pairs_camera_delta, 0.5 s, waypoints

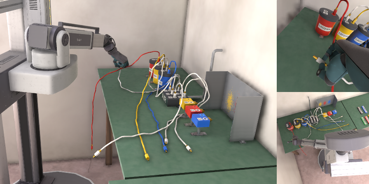R -116 -160 2102, -9 79 61, 99 13 -2, 0, tips 18 36 105, 19 57 104, 7 33 73, -8 29 67, -17 31 59. Base. Camera 1518, 5 -92 -38

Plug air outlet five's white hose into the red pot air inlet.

position x=+54 y=-75 z=-20 rotation rx=-8.5 ry=-12.7 rz=-27.8 grip=+1 thumb thumb_x=+1 thumb_y=+15 thumb_z=-10 index index_x=+3 index_y=-14 index_z=-9 middle middle_x=+0 middle_y=+0 middle_z=-3 ring ring_x=+0 ring_y=+0 ring_z=-4 little little_x=+1 little_y=+0 little_z=-1 | base forward=-1 left=-1 turn_left=+0.0
